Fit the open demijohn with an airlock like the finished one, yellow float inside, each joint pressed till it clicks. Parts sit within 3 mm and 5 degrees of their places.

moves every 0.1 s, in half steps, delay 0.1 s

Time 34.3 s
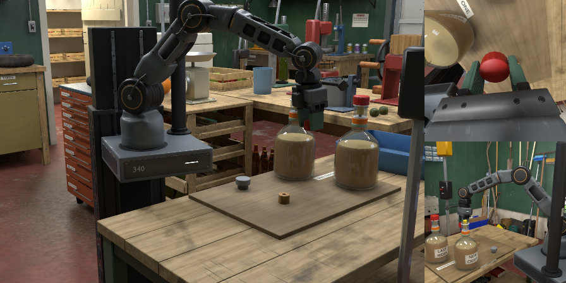C513 R570563587511599505540500408044e489487618

R471414571
R481418580
R490428585
R501448585
R506468581
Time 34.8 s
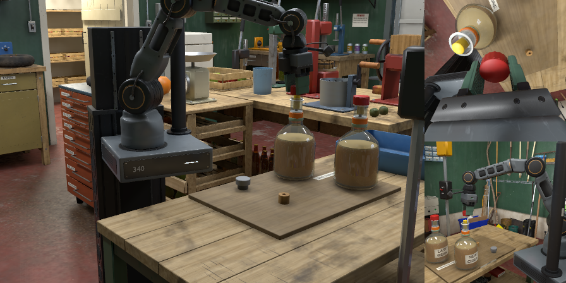C513 R565543607511599505540500408044e478480628

R508500559
R508524531
R504522514
R501508504
hold
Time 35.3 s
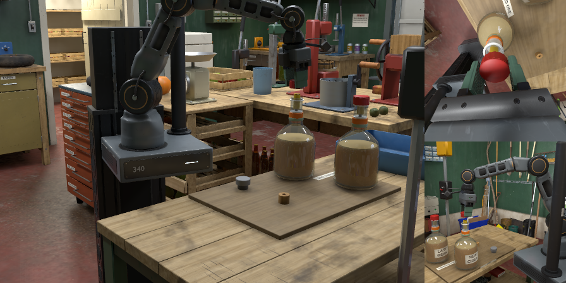C513 R567544618510599505540501408044e479480630

R501500498
R500502500
R501510502
R500518506
R501526504
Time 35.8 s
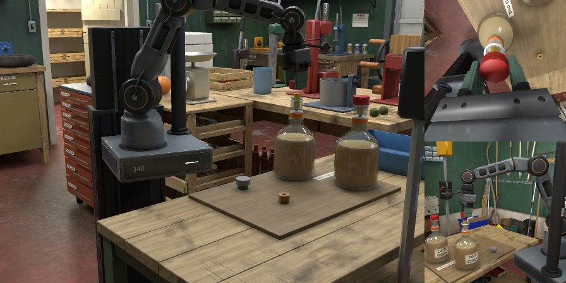C513 R567545618510599505540501408044e479480630

R499524502
R500522500
R500518500
R500516500
R500514500
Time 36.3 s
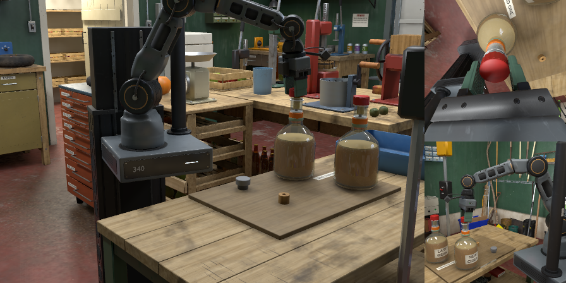C513 R567551619510599505540501408044e480481630

R500520500
R502524501
R502534501
R502540501
R502542501
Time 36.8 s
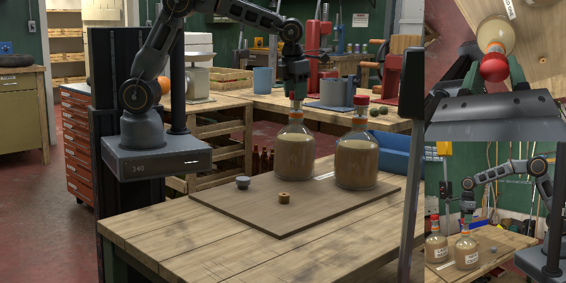C513 R567552619512599505540500408044e481481630

hold
hold
R500526500
R500510500
R498502501
R498496501
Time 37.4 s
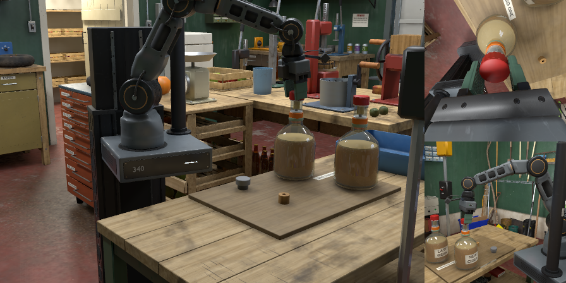C513 R567552619512599505540500408044e480481630

hold
hold
R498496501501500502513
hold
hold
hold
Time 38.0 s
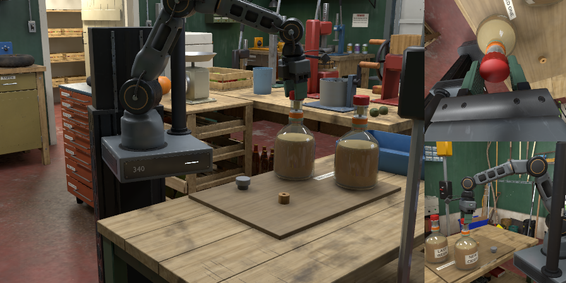C513 R567552619511599506540501408053e480481630

R501498498499500502513
R501480498
R498458499
R491444502
R480440503
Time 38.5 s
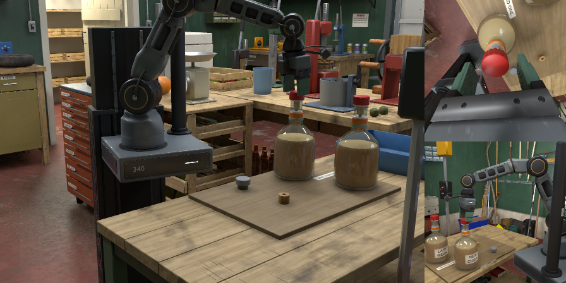C513 R567546619510599505540501408070e478480630

R463446504
R448456506
R436470507
R438480507
R461492505
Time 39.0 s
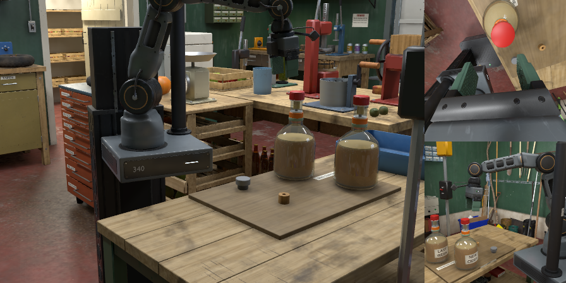C513 R555534620511599505540501408070e465475632

hold
hold
hold
hold
hold
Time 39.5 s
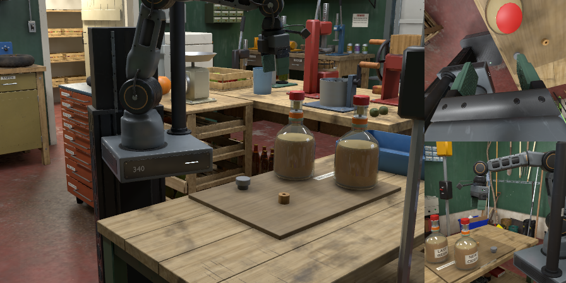C513 R551534621510599505540501408070e463475633

hold
hold
hold
hold
hold
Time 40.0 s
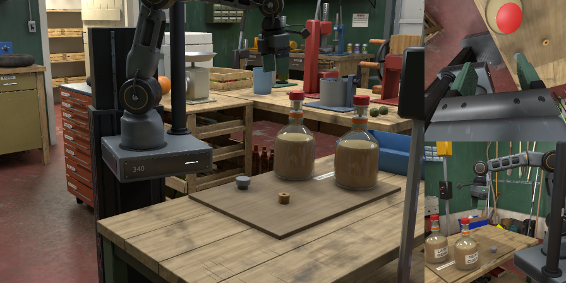C513 R551534621510599505540501408070e463475633

hold
hold
hold
hold
hold
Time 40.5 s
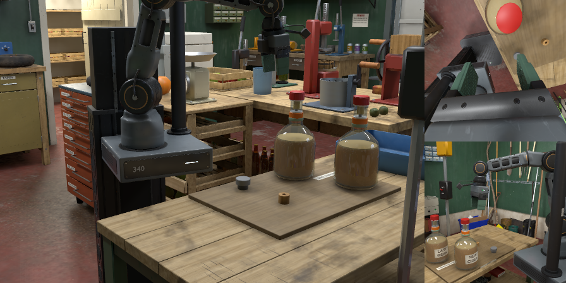C513 R551534621510599505540501408070e463475633

done
